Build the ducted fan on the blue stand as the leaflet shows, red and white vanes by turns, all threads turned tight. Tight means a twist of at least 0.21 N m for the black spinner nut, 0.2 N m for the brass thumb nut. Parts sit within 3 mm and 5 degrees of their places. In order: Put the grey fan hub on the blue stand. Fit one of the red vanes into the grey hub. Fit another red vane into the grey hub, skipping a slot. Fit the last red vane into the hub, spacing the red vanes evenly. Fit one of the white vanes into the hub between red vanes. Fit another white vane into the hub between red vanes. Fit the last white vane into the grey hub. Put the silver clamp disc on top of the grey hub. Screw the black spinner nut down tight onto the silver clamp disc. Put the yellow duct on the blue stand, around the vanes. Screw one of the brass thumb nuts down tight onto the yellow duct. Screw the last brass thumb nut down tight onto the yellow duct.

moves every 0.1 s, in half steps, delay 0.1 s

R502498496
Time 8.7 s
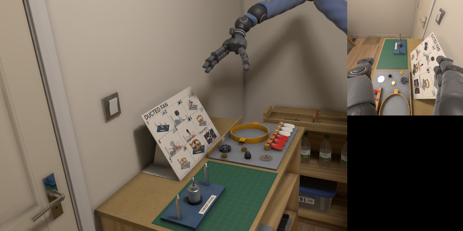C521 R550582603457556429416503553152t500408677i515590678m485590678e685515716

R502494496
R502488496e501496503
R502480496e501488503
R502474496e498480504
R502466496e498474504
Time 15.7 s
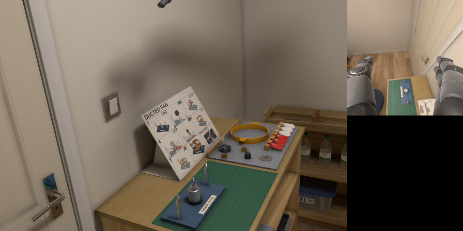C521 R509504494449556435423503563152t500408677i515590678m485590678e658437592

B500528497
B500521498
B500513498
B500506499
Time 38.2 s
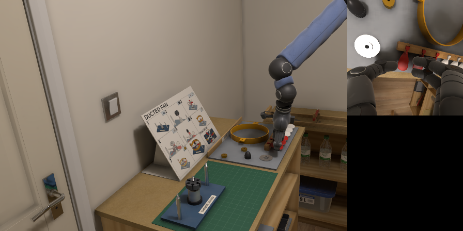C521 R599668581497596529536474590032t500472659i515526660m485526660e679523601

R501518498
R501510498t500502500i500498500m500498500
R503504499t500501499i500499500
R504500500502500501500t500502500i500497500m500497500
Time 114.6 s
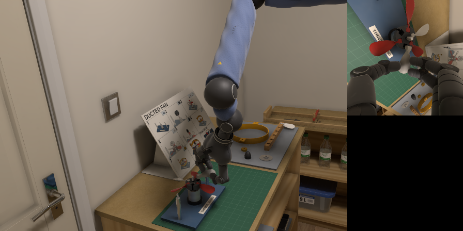C521 R517651502475589539455454576016t500479659i515518660m485517660e566508549

R498502495
R500502496
R502504496
R502504496
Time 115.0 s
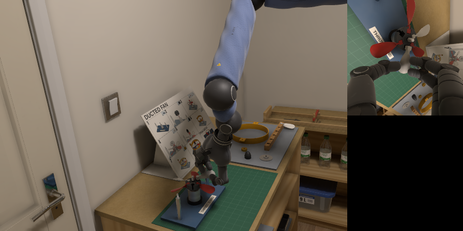C521 R517652502476589539456454577016t500479659i515518660m485517660e566509548

R501504498
R502504496
R502504496t500504498i500496499
hold
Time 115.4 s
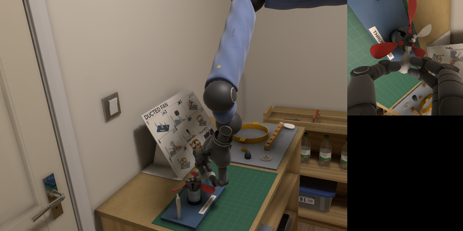C521 R517654502476589539456454577016t500480659i515518660m485517661e566510548

hold
hold
R502500496504500500500
R502504496
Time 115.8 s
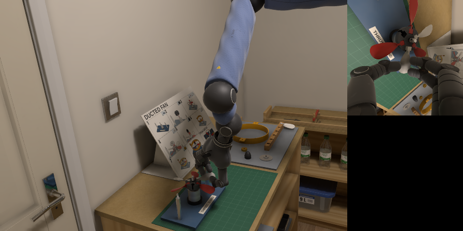C521 R517654502476589539456454577015t500479659i515518660m485517660e566510548

R502506496505500498500
R502504496508500497500t500503498m500498498
Rt500501499i500498499m500500499
R502496496t500499499i500501499m500502499
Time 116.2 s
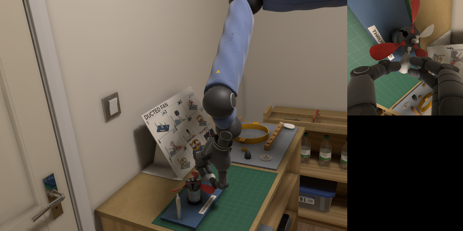C521 R517656502477587543455451575016t500480659i515518660m485517661e562512543

R504494497500500500500t500492501i500508500m500509499
Rt500492501i500509500m500510500
Rt500494500
R499498497i500503500m500503500
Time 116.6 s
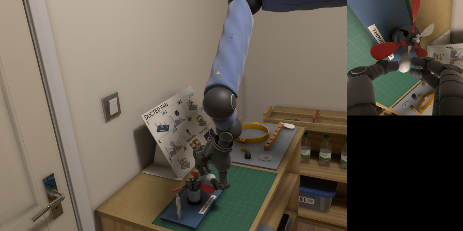C521 R517655502477587543455451575030t500473659i515525660m485525660e562512543

hold
hold
Rt500501500
hold
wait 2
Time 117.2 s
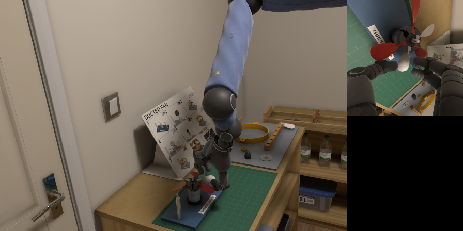C521 R517655502477587543455451575032t500472658i515527660m485527660e562512543

R504482493
R506462489
R507430499500502500500
R516410517500504500500e524428528
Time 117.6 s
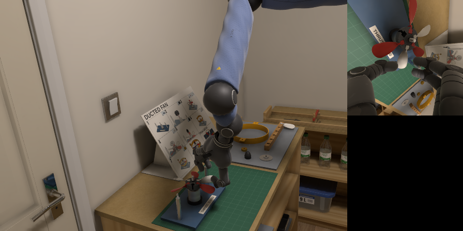C521 R518648501477587543456451575032t500472658i515527660m485527660e563506544

R540422552497510501500e544422550
R567456584496514500500e571446580
R582484599494518499500
R585500601494520499500
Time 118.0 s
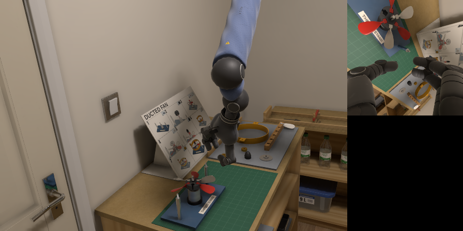C521 R528637514479588543461453579032t500472658i515527660m485527660e571495554

R586504599494520499500
R585504596496518500500e609500590
R586502594496518500500e616498585
R585502596495520502500e629504585
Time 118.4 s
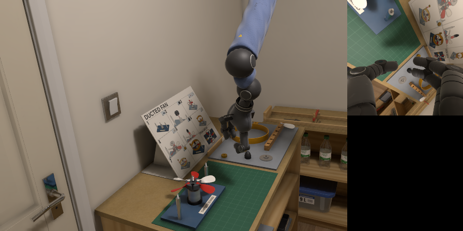C521 R548639538486590541474457587032t500472658i515527660m485527660e599494578

R586504599495520502500e640506582
R586502599495518502500e645508573
R587504597495518502500e651510565
R586502599495520502500e656510556
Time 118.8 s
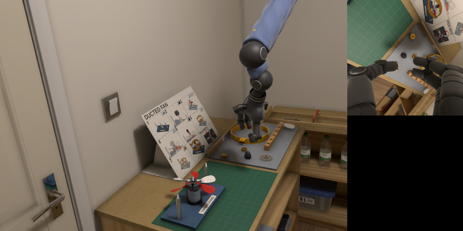C521 R567640559490592538487461591032t500472658i515527660m485527660e629495593

R584504598495520502500e659514546
R585504596496518503500e663518537
R585502596495518504500e664518527
R587502597495518504500e663520517
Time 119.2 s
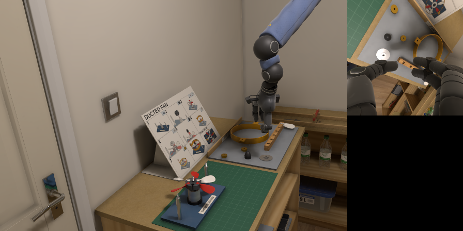C521 R585642581493593536501464593032t500472658i515527660m485527660e663497601

R587502597495518504500e661526507
R584502598495520504500
R583504597496520503500
R583504592496518503500
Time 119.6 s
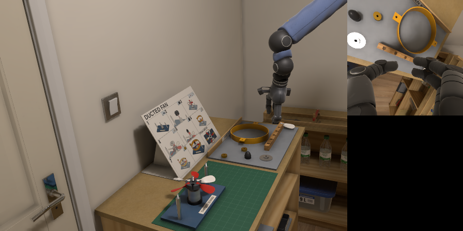C521 R603643602495594532515469594032t500472658i515527660m485527660e696503600

R583502592498518504500
R585504596497518505500
R584518595497518505500
R577536590497518505500
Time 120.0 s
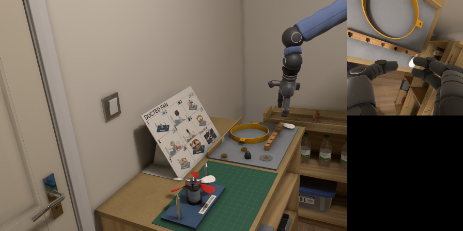C521 R621646623496595530529473592032t500472658i515527660m485527660e721511595

R556564565498514504500
R534586538501510503500
R513576514
R502550501
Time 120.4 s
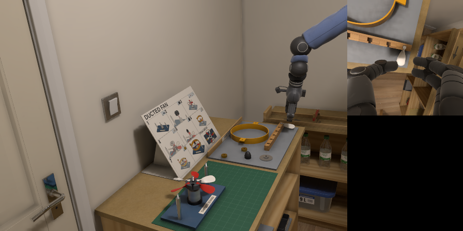C521 R630661633497596529536474590032t500472658i515527660m485527660e720513595

R501524494
R503506495
hold
R499496497500500500500
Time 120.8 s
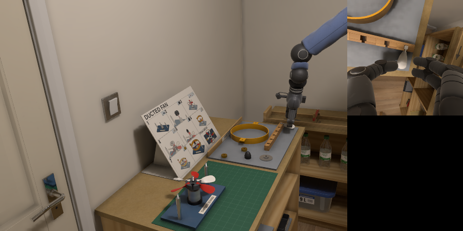C521 R630665633496596529536474589032t500472658i515527660m485527660e718513595

R499496497
hold
hold
hold
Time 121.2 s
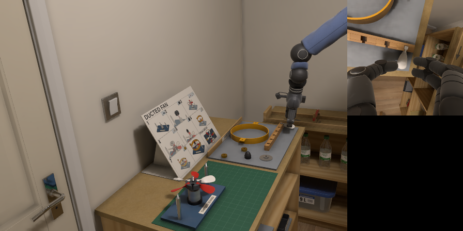C521 R630665633497596529536474590032t500472658i515527660m485527660e718513596

hold
R501512498
R501526498e479508505
R499530497500498500500e479514505
R500524496
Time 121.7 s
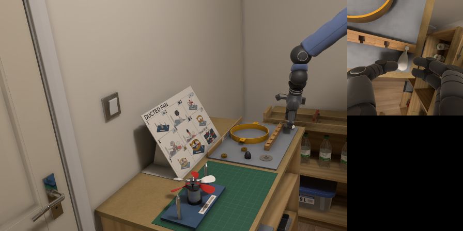C521 R630668633497596529536474590032t500472658i515527660m485527660e716514596

R501514498
R504510497
R503504499t500502500i500498500m500499500
R503498499t500503500i500497500m500497500
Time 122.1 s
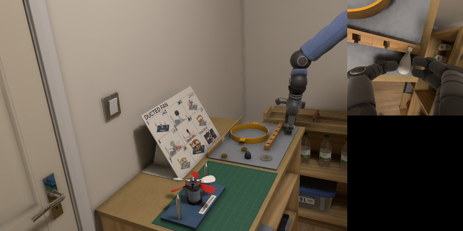C521 R630673633496596529535474590032t500472658i515527660m485527660e713515597

R501494498509502496500t500501500i500499500m500499500e489506503
R500490496515502492500t500502499i500498499m500498499
R499490493519502490500t500506500i500493500m500493500e474512507
R498488495519502490500t500499500i500499500m500500501e472516506
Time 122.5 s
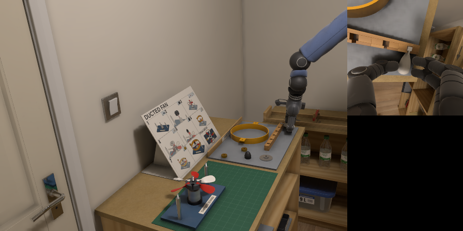C521 R630672633499594534535468588028t500475658i515525660m485525660e712516597

Rt500501500i500499500m500499500e482512504
Rt500503500i500495500m500495500
R501496498t500504500i500495500m500495500
Rt500504500m500495500
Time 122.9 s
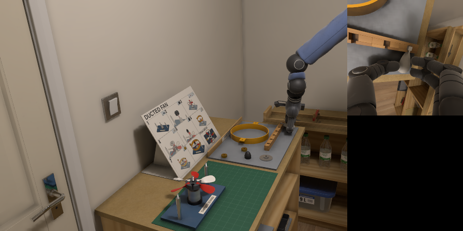C521 R630671633504591541535460585019t500478658i515520660m485520660e709518598

Rt500499500i500499500m500501500
Rt500501499m500500499
R501496498t500503498i500498499m500498499
R501492498t500502498m500498499
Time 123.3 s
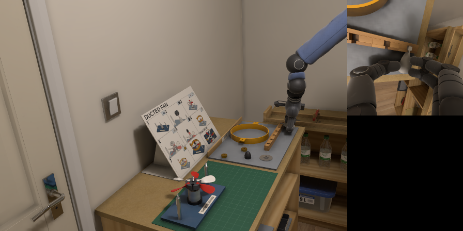C521 R630671633504591541535460585018t500479658i515519660m485518660e709518598

R502488496t500503499i500497499m500497499
R502484496t500503499
R502480496t500504499i500496499
R502472496t500505498m500496499
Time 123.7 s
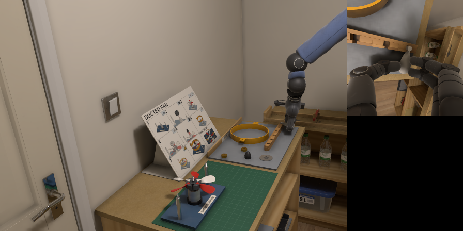C521 R630669633504591541534460585017t500479658i515518660m485518660e711517598

R500468496
R499478497
hold
R501496498t500503499m500497499
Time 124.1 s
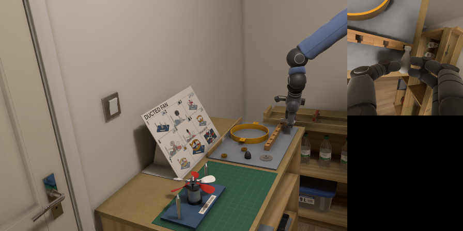C521 R630665633504591541534460585016t500480659i515518660m485517660e713517597

hold
R501492498
R501478498
R500458496
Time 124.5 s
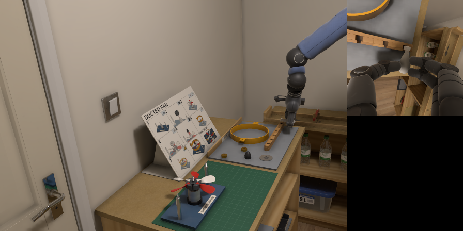C521 R630665633504591541534460585015t500479659i515517660m485517661e713517597

R493424487501504498500
R481400472501510498500
R454406445501516498500
R432432418499522497500
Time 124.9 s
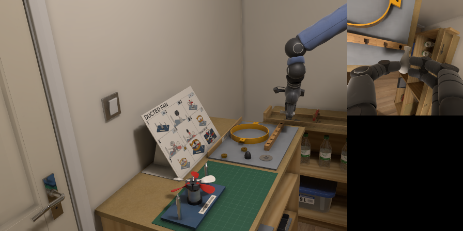C521 R627648630506591542538460583015t500479659i515517660m485517661e715514597

R414460401500526496500e360488531
R408482396501526494500
R413490398500526496500
R423494401500524496500
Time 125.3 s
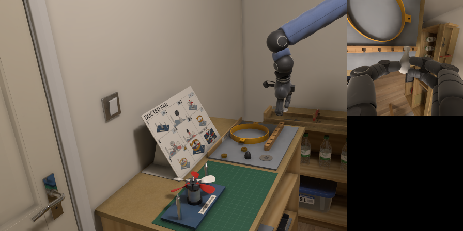C521 R610641610514591540551459575015t500479659i515517660m485517661e685513602

R427494406499522497500e350482499
R426494408499522497500e338464490
R424490408499522497500
R420492402499524497500
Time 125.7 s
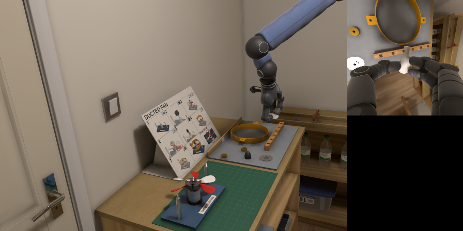C521 R594640591522590537562458566015t500479659i515517660m485517661e653508600

R416494398499524497500e343470459
R412492396499526497500e345470451
R411490393499526497500e360482448
R411490393498526499500e372492443
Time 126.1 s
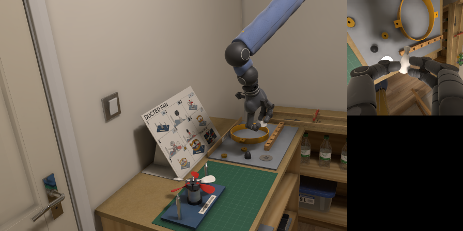C521 R578640572528590533571457556015t500479659i515517660m485517661e628503593

R415498390496526498500e381502438
R413492394496526498500e391498437
R411490393498526499500e395502432
R411492393498526499500e400506428
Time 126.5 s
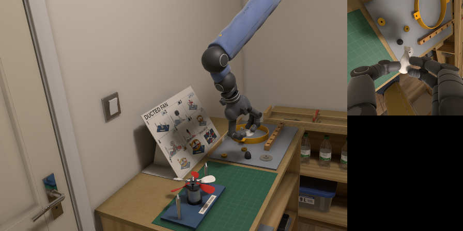C521 R557638547536590525581457540015t500479659i515517660m485517661e595501576

R413494394498524499500e405504423
R416492398498524499500e406486415
R418494397498524499500e406468404
R417492399497524501500e415472404
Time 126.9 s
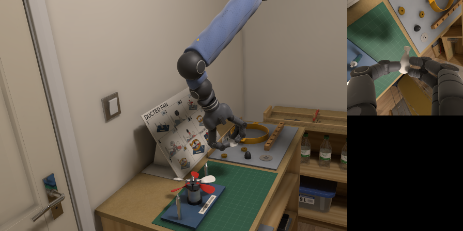C521 R538638525541590517586456524015t500479659i515517660m485517661e574498557

R417492399497524501500e424482407
R416492398497526501500e427488401
R414492397497526501500e433496402
R412496396497524501500e441520409
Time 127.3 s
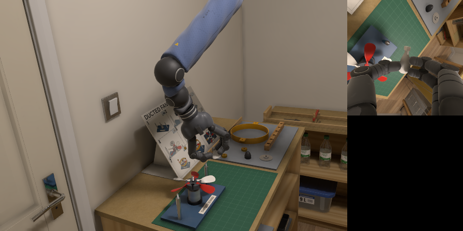C521 R520637503544589508589455509015t500479659i515517660m485517661e558494536

R416508398497524501500e448544414
R432538415499520502500
R450566436499512502500
R475570465499506502500
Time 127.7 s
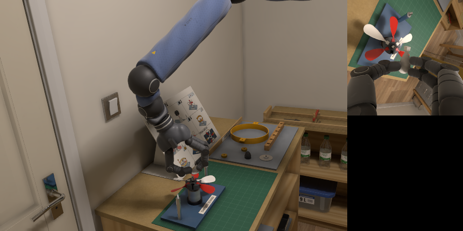C521 R505640486545589500589455496015t500479659i515517660m485517661e550501523

R494552486
R503526499
hold
hold
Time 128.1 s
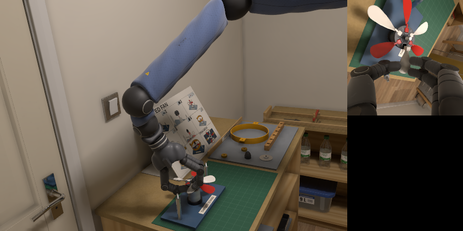C521 R501651481545589499589455494015t500479659i515517660m485517661e547511517

R502498496
hold
hold
R503500499
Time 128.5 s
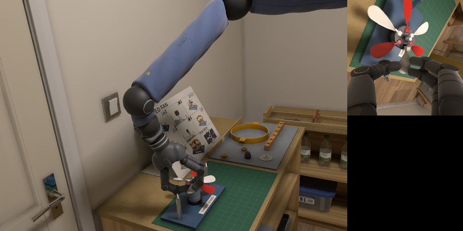C521 R501651481544590499589456494015t500479659i515517660m485517661e547511517

hold
hold
R502498496
hold
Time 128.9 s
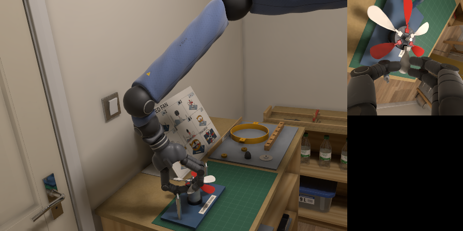C521 R501652481544590499589456494015t500479659i515517660m485517661e548511518

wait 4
R503498499
R502500501502502501500
R502502501
R501502498
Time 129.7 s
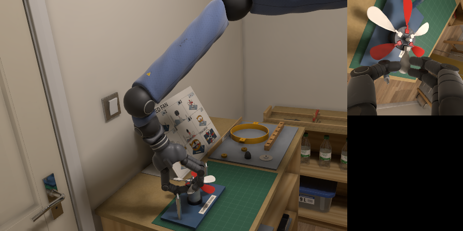C521 R501652482544590499590456493015t500479659i515517660m485517661e548512518

R501502498
R502504496
R502504496
R502504496
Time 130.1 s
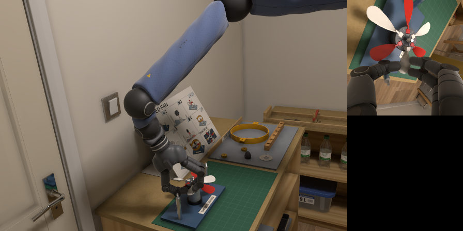C521 R501653482544590499590456493015t500479659i515517660m485517661e548512518

R501502498
hold
hold
hold
R494500499498514499500
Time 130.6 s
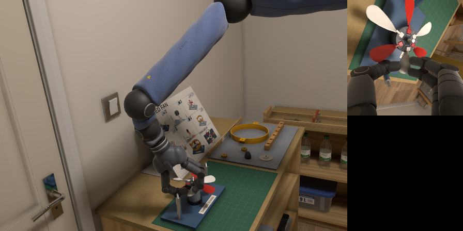C521 R501654482544590499590456493015t500479659i515517660m485517661e548513518

R487504502496528498500
R487506504495534497500
R487506504495532497500t500504498
R490500502496520498500t500502499i500499500m500499499
